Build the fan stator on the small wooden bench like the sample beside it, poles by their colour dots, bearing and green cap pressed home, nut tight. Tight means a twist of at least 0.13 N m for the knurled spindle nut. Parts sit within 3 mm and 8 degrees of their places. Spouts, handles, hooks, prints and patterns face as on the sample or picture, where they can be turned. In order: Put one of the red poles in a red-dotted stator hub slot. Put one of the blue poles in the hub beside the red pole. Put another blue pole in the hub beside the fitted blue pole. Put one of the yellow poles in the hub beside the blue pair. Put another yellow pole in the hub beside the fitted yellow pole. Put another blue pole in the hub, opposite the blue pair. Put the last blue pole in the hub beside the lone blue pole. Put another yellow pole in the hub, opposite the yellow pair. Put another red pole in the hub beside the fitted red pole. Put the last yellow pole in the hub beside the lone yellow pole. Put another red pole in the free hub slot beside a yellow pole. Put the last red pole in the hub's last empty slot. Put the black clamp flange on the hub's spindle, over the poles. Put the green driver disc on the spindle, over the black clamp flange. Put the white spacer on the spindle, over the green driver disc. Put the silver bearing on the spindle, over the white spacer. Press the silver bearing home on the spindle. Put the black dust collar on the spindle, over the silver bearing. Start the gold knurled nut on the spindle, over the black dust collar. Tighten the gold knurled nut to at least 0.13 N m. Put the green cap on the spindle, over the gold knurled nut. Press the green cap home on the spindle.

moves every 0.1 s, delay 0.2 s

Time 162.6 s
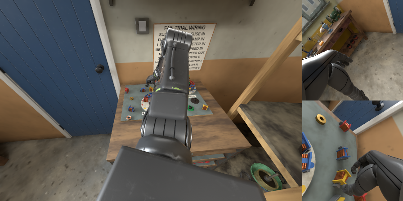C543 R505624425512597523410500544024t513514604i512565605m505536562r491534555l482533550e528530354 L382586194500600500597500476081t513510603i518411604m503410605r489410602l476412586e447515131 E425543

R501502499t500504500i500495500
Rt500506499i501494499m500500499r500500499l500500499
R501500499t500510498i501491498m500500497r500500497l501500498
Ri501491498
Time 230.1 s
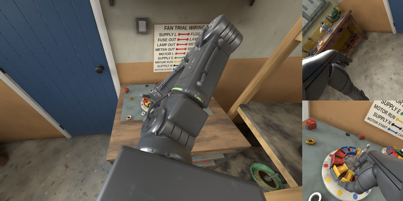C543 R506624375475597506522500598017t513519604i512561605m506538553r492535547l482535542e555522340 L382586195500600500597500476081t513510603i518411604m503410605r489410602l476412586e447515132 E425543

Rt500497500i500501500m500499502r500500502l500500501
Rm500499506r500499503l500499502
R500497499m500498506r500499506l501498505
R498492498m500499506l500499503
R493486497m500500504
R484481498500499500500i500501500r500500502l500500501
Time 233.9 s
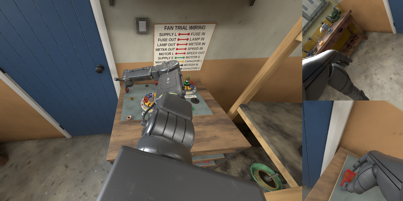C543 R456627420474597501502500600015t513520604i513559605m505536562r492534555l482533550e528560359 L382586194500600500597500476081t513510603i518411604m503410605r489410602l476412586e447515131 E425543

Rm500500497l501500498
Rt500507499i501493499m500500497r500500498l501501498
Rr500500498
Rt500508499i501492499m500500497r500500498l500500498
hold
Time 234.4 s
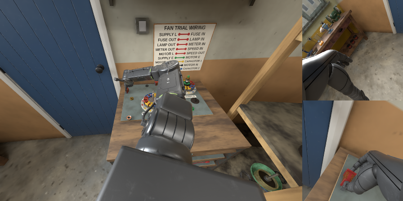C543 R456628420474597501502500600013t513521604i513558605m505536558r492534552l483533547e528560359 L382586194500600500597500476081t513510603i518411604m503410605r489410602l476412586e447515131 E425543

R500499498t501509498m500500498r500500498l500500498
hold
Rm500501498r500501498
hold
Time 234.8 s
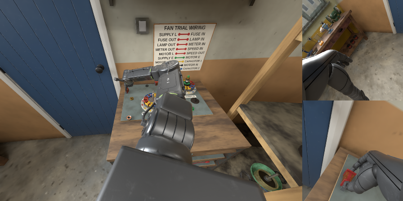C543 R456627420474597501502500600013t513521604i513558605m505536555r492534550l482533545e528560359 L382586195500600500597500476081t513510603i518411604m503410605r489410602l476412586e447515131 E425543

R501499499
hold
Rt501508498i501491498r499501499l500501499
R501496499
R502490499
R506481497500503500500
R514472495500509500500
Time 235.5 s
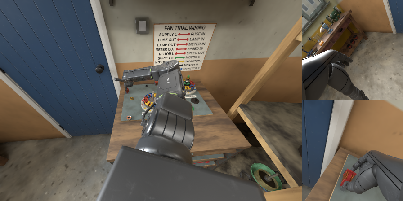C543 R456627420474597501502500600014t513521604i513558605m505537553r492535547l482534543e528560359 L382586194500600500597500476081t513510603i518411604m503410605r489410602l476412586e447515131 E425543

R524469492500515500500
R534470489500520500500
R540474487500523500500
R545478486500524500500
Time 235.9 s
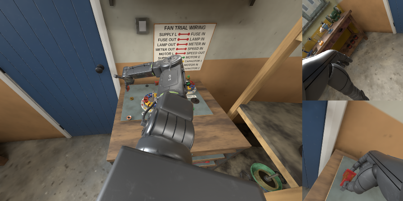C543 R459621419474597503510500600014t513521604i513558605m505537553r491535547l482534543e530553358 L382586194500600500597500476081t513510603i518411604m503410605r489410602l476412586e447515131 E425543

R547482485500525500500
R548485483500525500500
R549487482500525500500
R549489481499524499500
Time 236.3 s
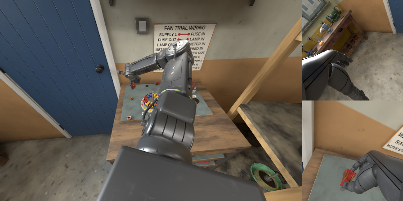C543 R472613416475596509535500594014t513521604i513558605m505537553r491535547l482534543e535539355 L382586194500600500597500476081t513510603i518411604m503410605r489410602l476412586e447515131 E425543

R549491481499524499500
R548492480499524499500
R548493480500525500500e508478487
R548494479500525500500e507477486
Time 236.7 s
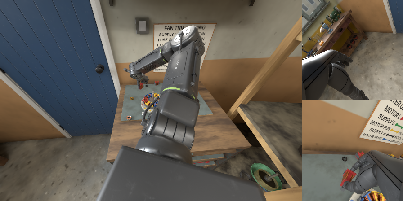C543 R488610411479596515558500581014t513521604i513558605m505537553r491535547l482534543e539529351 L382586195500600500597500476081t513510603i518411604m503410605r489410602l476412586e447515131 E425543

R547496477500525500500
R547498475500525499500
R545500473500524499500
R542502472499524500500
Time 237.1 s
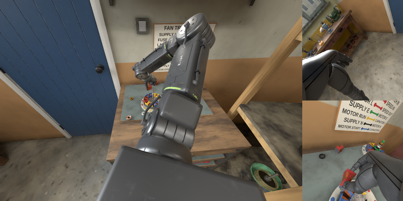C543 R503608405483596521578500562014t513521604i513558605m505537553r491535547l482534543e542521347 L382586195500600500597500476081t513510603i518411604m503410605r489410602l476412586e447515131 E425543

R536506472499521500500
R527510473499518500500
R517512478500512499500
R508512486500507499500
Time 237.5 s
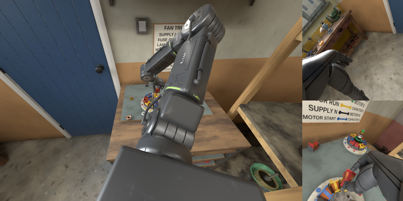C543 R517609397489596524592500540014t513521604i513558605m505537553r491535547l482534543e544517343 L382586195500600500597500476081t513510603i518411604m503410605r489410602l476412586e447515131 E425543

R503509492
hold
hold
hold
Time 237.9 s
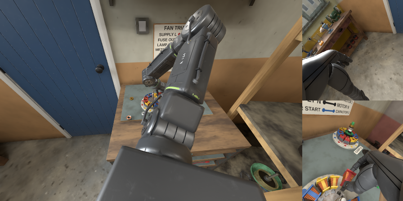C543 R521613391492597525595500530014t513521604i513558605m505537553r491535547l482534543e544517344 L382586195500600500597500476081t513510603i518411604m503410605r489410602l476412586e447515132 E425543

hold
R501501499
R501503499500501500500
R501505499
R501506499
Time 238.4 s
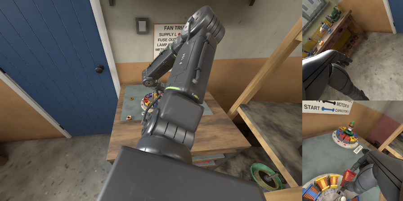C543 R521614391493597525595500530014t513521604i513558605m505537553r491535547l482534543e544518344 L382586195500600500597500476081t513510603i518411604m503410605r489410602l476412586e447515132 E425543

R501506499500501500500
R500506499
R500506499
R500505499
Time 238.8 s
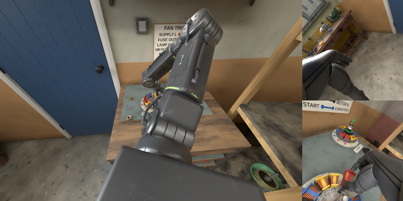C543 R521616391493597525596500529014t513521604i513558605m505537553r491535547l482534543e543519345 L382586195500600500597500476081t513510603i518411604m503410605r489410602l476412586e447515131 E425543

R500505499
R500504499
R500504499
R500505499
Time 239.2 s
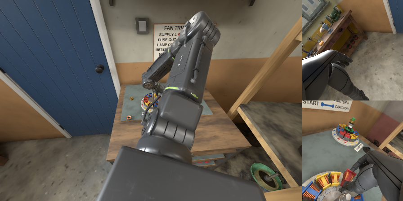C543 R521618391493597525596500528014t513521604i513558605m505537553r491535547l482534543e543521346 L382586195500600500597500476081t513510603i518411604m503410605r489410602l476412586e447515131 E425543

R501506499
R501506499
R501506499
R500506499
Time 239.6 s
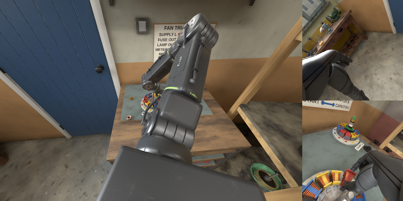C543 R521620391493597525596500528014t513521604i513558605m505537553r491535547l482534543e542522347 L382586195500600500597500476081t513510603i518411604m503410605r489410602l476412586e447515131 E425543

R500506499
R501506499
R501506499t500504499i500495499
R501504499t500501500i500499500
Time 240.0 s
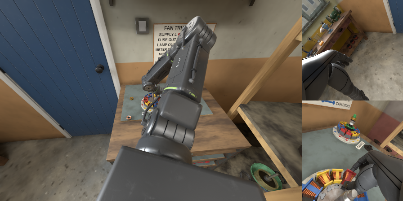C543 R521622391493597525596500528014t513521604i513558605m505537553r491535547l482534543e542524348 L382586195500600500597500476081t513510603i518411604m503410605r489410602l476412586e447515131 E425543

Rt500499500i500501500
Rt500499500i500502500
Rt500498500i500502500
Rt500497500i500503500
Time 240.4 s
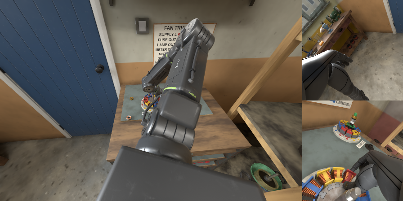C543 R521624391493597525596500528015t513520604i513559606m505537553r491535547l482534543e542525349 L382586195500600500597500476081t513510603i518411604m503410605r489410602l476412586e447515131 E425543

R501500499m500500501r500500501l500500501
Rt500498500i500501500m500499505r500499503l500499503
R501499499m500500505
R501494500t500499500m500500505r500499506l500499505
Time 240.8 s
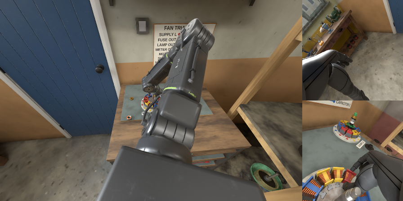C543 R521624391493597525596500528020t512518604i513562606m505537553r491535547l482534543e542525349 L382586195500600500597500476081t513510603i518411604m503410605r489410602l476412586e447515132 E425543

R502488501m500500505
R503482509
R503478518t500498500i500502500r500500502l501500501
R503479532500499501500t500497500i500503500m500500501l501500501
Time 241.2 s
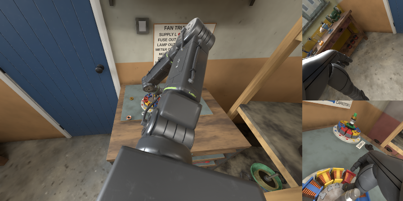C543 R521623391493597525596500528020t512516604i513562606m505537560r492534553l482533548e542524348 L382586195500600500597500476081t513510603i518411604m503410605r489410602l476412586e447515131 E425543

R502481545
R501486555500498500500
R499489561
R497492564501498500500
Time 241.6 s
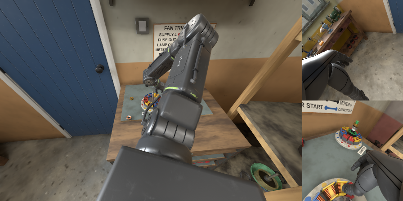C543 R521616400492597524596500529024t512514604i513565606m505537562r492534555l482533550e543522347 L382586195500600500597500476081t513510603i518411604m503410605r489410602l476412586e447515132 E425543

R496495565501498500500
R495497565
R495499563501498500500
R495502558
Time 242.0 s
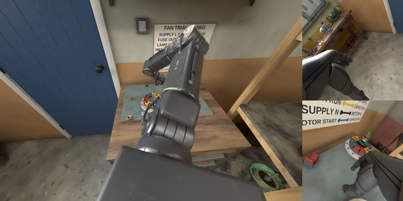C543 R520613420492597524595500531025t512514604i513565606m505537562r492534555l482533550e539531352 L382586195500600500597500476081t513510603i518411604m503410605r489410602l476412586e447515131 E425543

R495505551502498500500
R498511539
R500515528
R501516516501500500500
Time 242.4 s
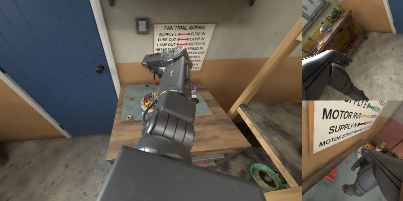C543 R518613440491597524594500533025t512514604i513565606m505537562r492534555l482533550e532548357 L382586194500600500597500476081t513510603i518411604m503410605r489410602l476412586e447515131 E425543

R500514507
R500509502
hold
hold
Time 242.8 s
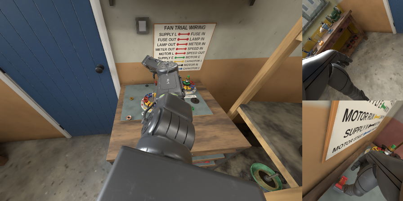C543 R517618448491597524594501533025t512514604i513565606m505537562r492534555l482533550e525562359 L382586194500600500597500476081t513510603i518411604m503410605r489410602l476412586e447515131 E425543

hold
hold
R500507498
R500515498
R500519499
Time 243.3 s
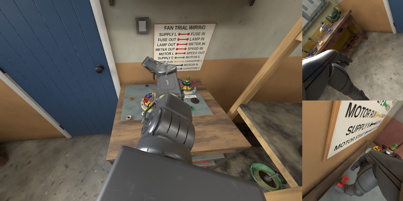C543 R517619448491597524594500533025t512514604i513565606m505537562r492534555l482533550e524564359 L382586194500600500597500476081t513510603i518411604m503410605r489410602l476412586e447515131 E425543

R500517499500501500500
R500513499
R500509499t500504500i500497500
Rt500509500i500491500
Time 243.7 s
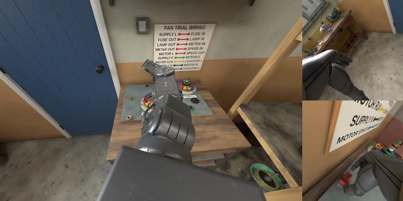C543 R517625448491597524594500533025t512514604i513565606m505537562r492534555l482533550e522567358 L382586194500600500597500476081t513510603i518411604m503410605r489410602l476412586e447515131 E425543

R501502498t500504500i500494500
R500501498t501506499i501494499m500500499r500500499l500500499
Rt501509498i501491498m500500497r500500497l500500498
hold
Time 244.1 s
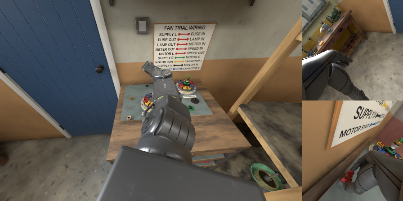C543 R517627448492597524595500532016t512520604i513559606m505537562r492534555l482533550e520570358 L382586194500600500597500476081t513510603i518411604m503410605r489410602l476412586e447515131 E425543

Rm500500497l501500498
R501499499i501492498m500500497r500500498l501501498
Rr500500498
Rt500508498m500500497r500500498l500500498
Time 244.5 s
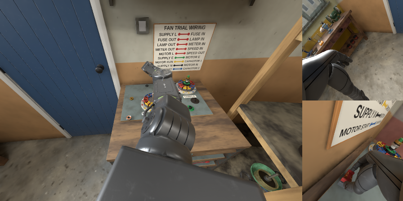C543 R517627448492597524595500533014t513521604i513558605m505537559r492534553l482533548e520570358 L382586194500600500597500476081t513510603i518411604m503410605r489410602l476412586e447515131 E425543

hold
R501495498m500500498r500500498l500500498
R501489497
R502482497501496500500m500501498r500501498l500501498
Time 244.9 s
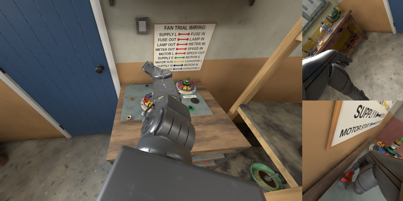C543 R517627448492597524595500533013t513521604i513558605m506537555r492533550l482533545e520570358 L382586194500600500597500476081t513510603i518411604m503410605r489410602l476412586e447515131 E425543

R502479494501489500500
R502478490500482500500
R501480485499478500500
R501482482499477500500r500501499l500501499
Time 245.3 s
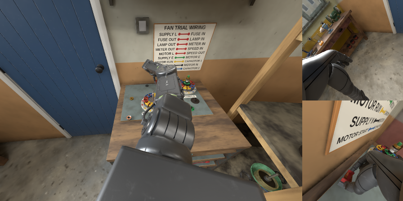C543 R517623448490596525592499538014t512521604i513558605m506538553r492534548l482534543e525565358 L382586194500600500597500476081t513510603i518411604m503410605r489410602l476412586e447515131 E425543

R503484480499476501500
R504486479499476501500
R505488478498476501500
R505489478499476500500
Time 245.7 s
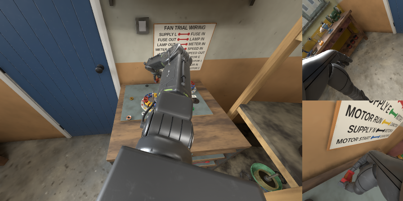C543 R517617443484596522579499561014t512521604i513558605m506538553r492535547l482535542e532544357 L382586194500600500597500476081t513510603i518411604m503410605r489410602l476412586e447515131 E425543

R504490478499476500500
R503490478499475500500
R503491478499475500500
R503492477500475500500
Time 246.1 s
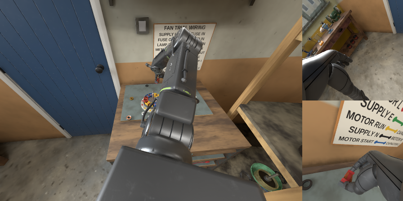C543 R518614436479597516560500580014t512521604i513558605m506538553r492535547l482535542e535531353 L382586194500600500597500476081t513510603i518411604m503410605r489410602l476412586e447515131 E425543

R503493477500476500500
R503493477500476500500
R502494477499476500500
R502494478499476500500e513489488
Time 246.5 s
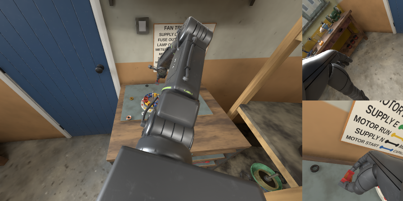C543 R518612429476597510535499594014t512521604i513558605m506538553r492535547l482535542e539523349 L382586194500600500597500476081t513510603i518411604m503410605r489410602l476412586e447515131 E425543

R502494478500475500500t502508498r499501500e537503484
R502494477500475501500
R502495476500475501500
R501497476499474500500
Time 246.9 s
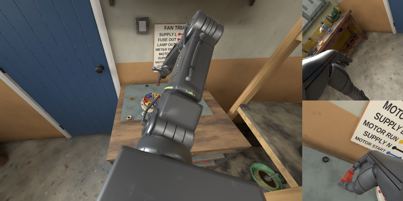C543 R519610423475597503509500600014t513521604i513558605m506538553r491536547l482535542e544519345 L382586195500600500597500476081t513510603i518411604m503410605r489410602l476412586e447515131 E425543

R500498476499474500500
R499497477499474500500
R499497477500474500500
R500496477500474500500
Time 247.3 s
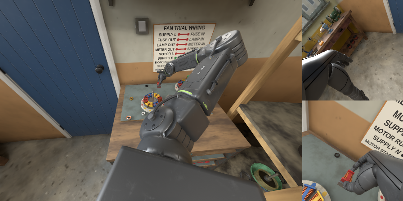C543 R519610415475597495482500598014t513521604i513558605m506538553r491536547l482535542e564530337 L382586195500600500597500476081t513510603i518411604m503410605r489410602l476412586e446515132 E425543

R501496477500474501500
R501497477500475501500
R502497477500475501500
R501498477500475500500
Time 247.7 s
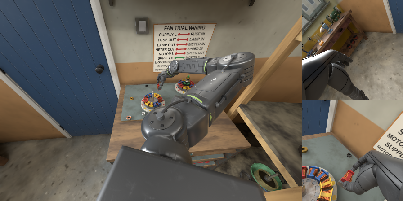C543 R520609408477597488455500589014t513521604i513558605m506538553r491536547l482535542e574542331 L382586195500600500597500476081t513510603i518411604m503410605r489410602l476412586e446515132 E425543

R502498477500475500500
R501498478500475500500
R501499478500475500500
R501499478500475500500
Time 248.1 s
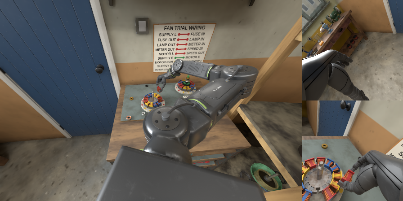C543 R520609400481597482432500573014t513521604i513558605m506538553r491536547l482535542e578550328 L382586195500600500597500476081t513510603i518411604m503410605r489410602l476412586e446515132 E425543

R501500477500475500500
R502501477500475500500
R501502477499475500500t500508498
R501504479499477500500
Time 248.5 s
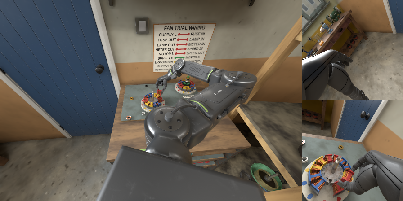C543 R521609393487597478414500552014t513521604i513558605m506538553r491536547l482535542e579555327 L382586195500600500597500476081t513510603i518411604m503410605r489410602l476412586e446515132 E425543

R501508480499479500500
R501511484500484500500
R501512489500490500500
R501509494
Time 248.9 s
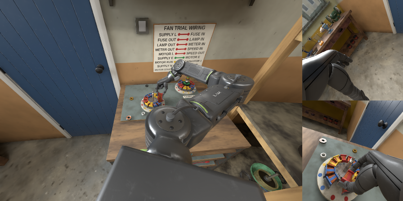C543 R521611387493597475404500529014t513521604i513558605m506538553r491536547l482535542e578558327 L382586195500600500597500476081t513510603i518411604m503410605r489410602l476412586e446515132 E425543

hold
R500501499
hold
hold
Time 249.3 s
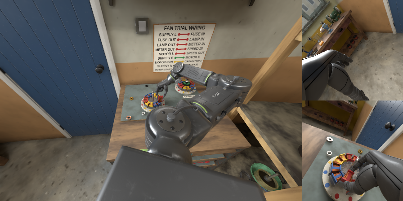C543 R521614385494597475403500522014t513521604i513558605m506538553r491536547l482535542e578560328 L382586195500600500597500476081t513510603i518411604m503410605r489410602l476412586e446515132 E425543

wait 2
R501501500
R501503501
R501505501
R501506501
R501507500
